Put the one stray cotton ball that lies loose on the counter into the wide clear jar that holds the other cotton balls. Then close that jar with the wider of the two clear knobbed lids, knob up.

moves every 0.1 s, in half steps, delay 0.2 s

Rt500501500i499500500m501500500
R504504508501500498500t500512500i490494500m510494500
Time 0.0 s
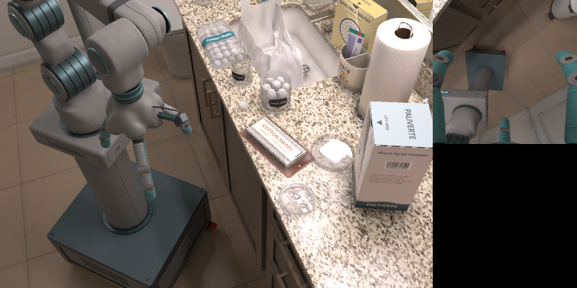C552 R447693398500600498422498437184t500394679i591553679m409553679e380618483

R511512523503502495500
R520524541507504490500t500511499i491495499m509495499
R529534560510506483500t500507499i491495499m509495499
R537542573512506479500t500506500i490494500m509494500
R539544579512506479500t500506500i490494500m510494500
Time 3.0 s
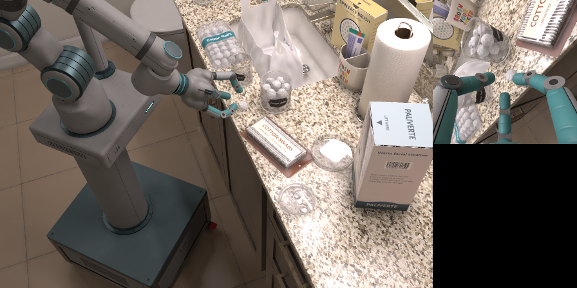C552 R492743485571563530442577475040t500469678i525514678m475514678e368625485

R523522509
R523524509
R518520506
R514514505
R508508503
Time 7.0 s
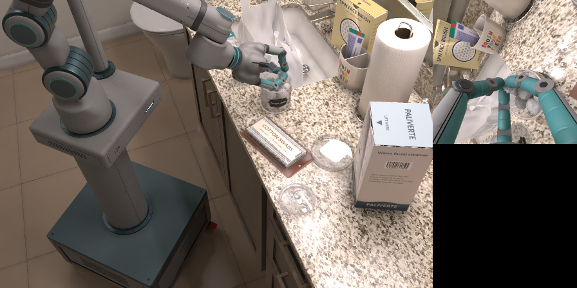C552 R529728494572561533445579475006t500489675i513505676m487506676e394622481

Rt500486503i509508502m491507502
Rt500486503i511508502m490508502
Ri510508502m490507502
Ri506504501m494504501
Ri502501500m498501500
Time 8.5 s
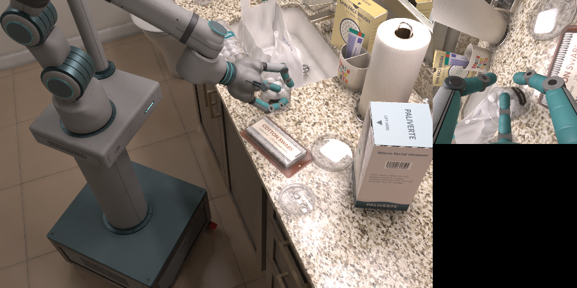C552 R527726469577560521442580485036t500473679i524514679m475514679e390622480

R490518393498518499500
R490520393500520500500
R490522393500520500500
R492526394500520497500
R491530395500520497500
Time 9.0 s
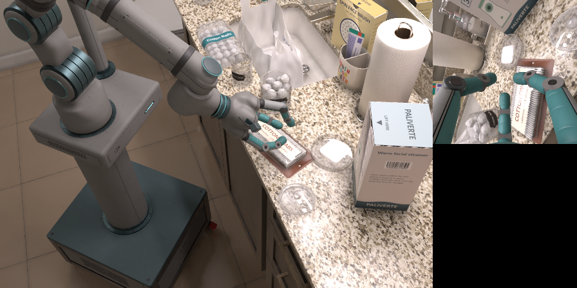C552 R524731439580559507441581495036t500473679i524514679m475514679e395624476

R491530398498518499500
R494530405498518499500
R493526424500516500500
R495516448500510500500
R498508472498506499500
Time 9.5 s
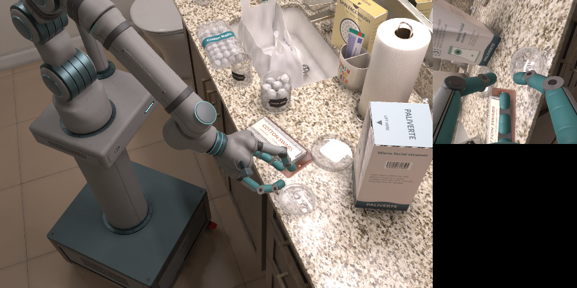C552 R522739411581558494442581505036t500473679i524514679m475514679e402628466

R498504489
hold
hold
R502500501
R508506499
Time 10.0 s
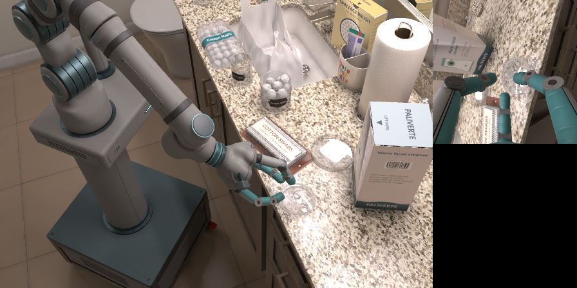C552 R522741405581558490443582507036t500473679i524514679m475514679e404630463

R517512497
R523518499
R528520498
R530524496
R528522495
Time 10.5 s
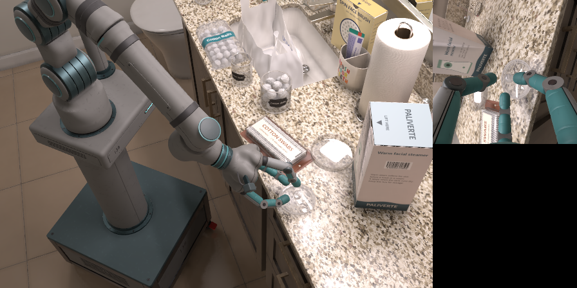C552 R526744405581558490442581507036t500473679i524514679m475514679e407632461

R521518498
R516510499
R508504499
hold
hold
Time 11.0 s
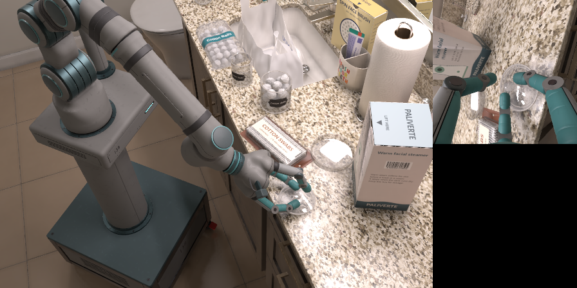C552 R532748404581558490443582507036t500473679i524514679m475514679e413636458

hold
hold
Rt500505500i496498500m504498500
hold
Rt500505500i496498500m504498500
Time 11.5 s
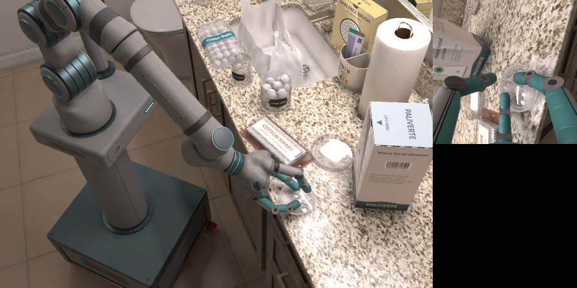C552 R532749404581558490443582507036t500473679i524514679m475514679e413636458

Rt500505500i496498500m504498500
Rt500505500i496498500m504498500
Rt500505500i496497500m504498500
Rt500506500i500500499m500500499
Rt500506500m500500499
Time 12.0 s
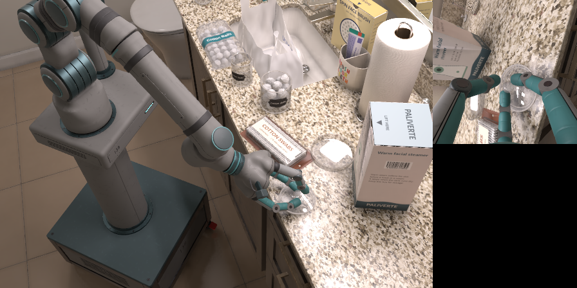C552 R532749404581558490443582507023t500481679i519511679m480511679e413636458

Rt500501499i497499499m502499499
Rt500502498i493496498m507496498
Rt500504496i488494495m511494495
Rt500508495i485492492m515492492
R500496500
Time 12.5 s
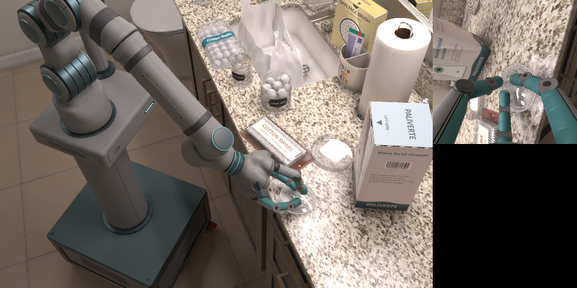C552 R532749404581558490443582507018t500486678i518509679m481510679e413636458

R499482504500498500500
R499464512500494500500m514494493
R497450535501488498500
R494444560501484498500
R492450580500484497500
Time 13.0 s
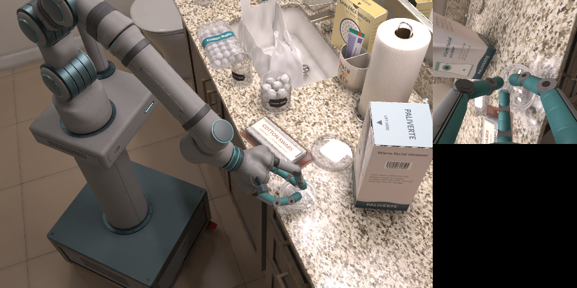C552 R532743406581558493443582505016t500487677i518509679m482509678e412634459

R492458595500482497500
R491466599501482498500
R493468600501484498500
R492472602502484497500
R493472600502482497500
